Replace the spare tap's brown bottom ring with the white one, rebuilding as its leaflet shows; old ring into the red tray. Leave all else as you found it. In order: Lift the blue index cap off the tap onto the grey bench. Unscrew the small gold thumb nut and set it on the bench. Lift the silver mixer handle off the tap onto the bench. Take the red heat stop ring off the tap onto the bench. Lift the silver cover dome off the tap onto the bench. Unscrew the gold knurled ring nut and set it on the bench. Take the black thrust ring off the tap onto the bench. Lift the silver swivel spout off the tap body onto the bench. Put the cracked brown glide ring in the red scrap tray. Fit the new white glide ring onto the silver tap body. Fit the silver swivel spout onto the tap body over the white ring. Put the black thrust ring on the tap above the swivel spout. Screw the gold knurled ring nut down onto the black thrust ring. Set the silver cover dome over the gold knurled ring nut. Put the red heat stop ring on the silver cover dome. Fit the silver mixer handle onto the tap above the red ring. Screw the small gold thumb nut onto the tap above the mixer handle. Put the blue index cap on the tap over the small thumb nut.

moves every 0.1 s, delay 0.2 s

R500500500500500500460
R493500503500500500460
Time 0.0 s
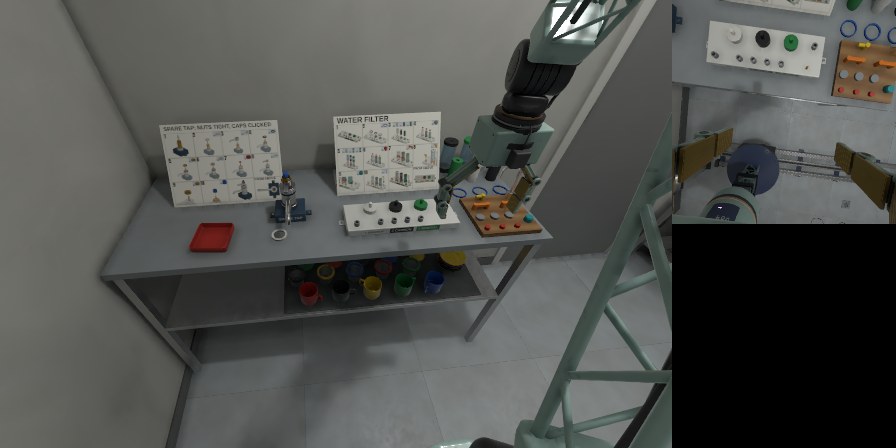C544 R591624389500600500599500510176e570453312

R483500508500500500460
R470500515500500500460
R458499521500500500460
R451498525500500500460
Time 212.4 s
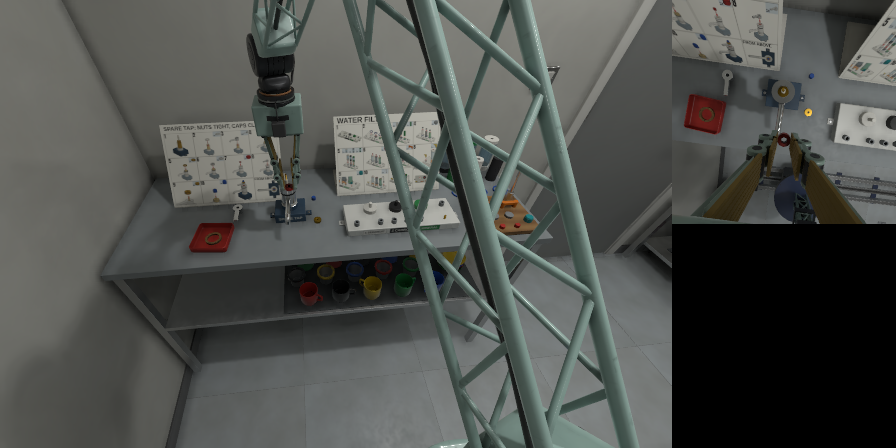C544 R465628434501600499599499511023e506480345

R491508535
R495512521
R498508508
R499504503
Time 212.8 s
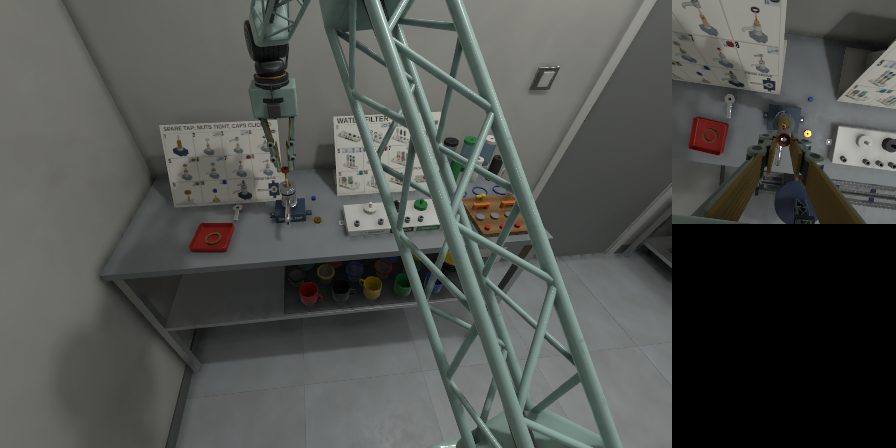C544 R460627452501600498599499510023e503492356

hold
hold
hold
hold
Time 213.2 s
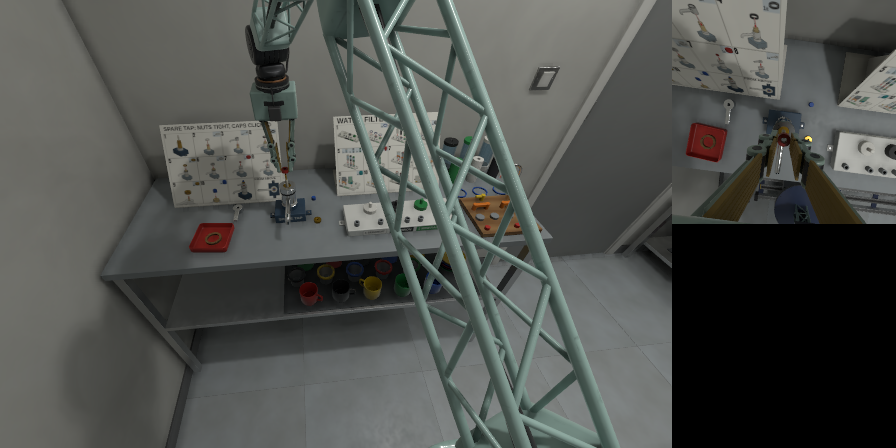C544 R460629455500600500599500510023e503493358

R500505500
R500511500
R500517500
R499520500
R500522500
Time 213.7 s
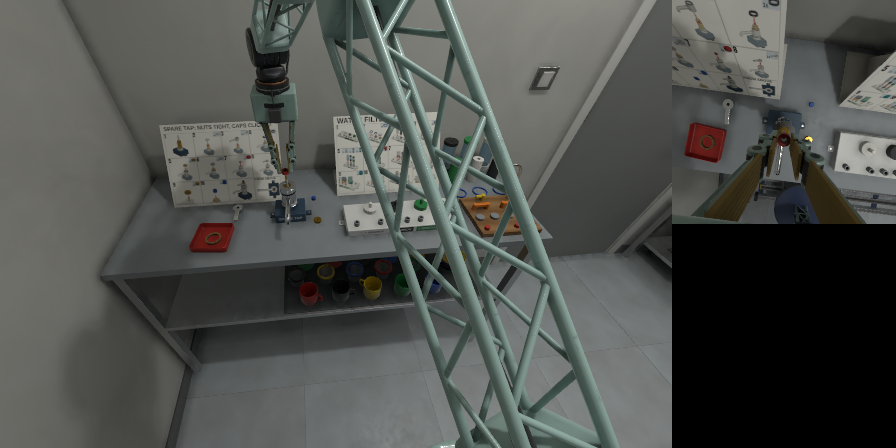C544 R460631455500600500599500510023e502494358

R500523500
R500519500
R500514500
R500507500
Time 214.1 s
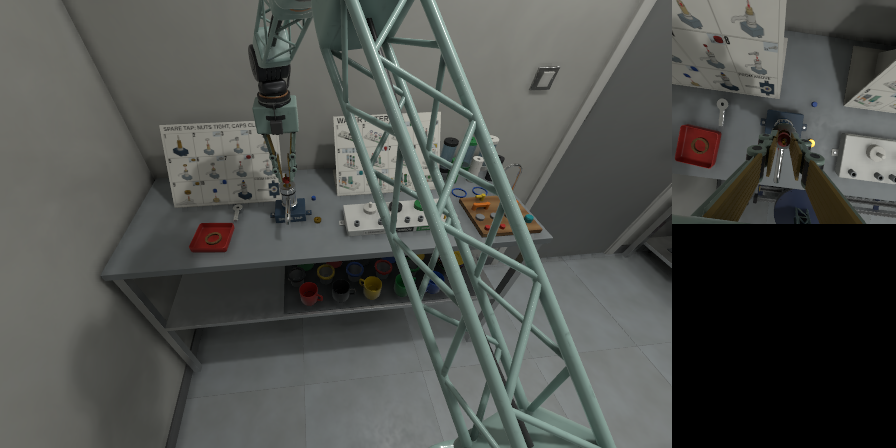C544 R459640455501600500599499510023e501498361

R500503500
hold
hold
R500500500500500500512
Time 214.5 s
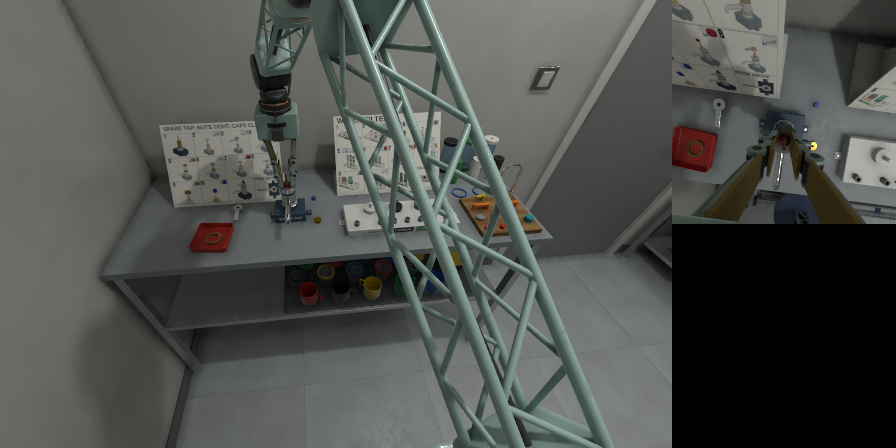C544 R459644455500600500599500510023e501499362

hold
hold
hold
hold
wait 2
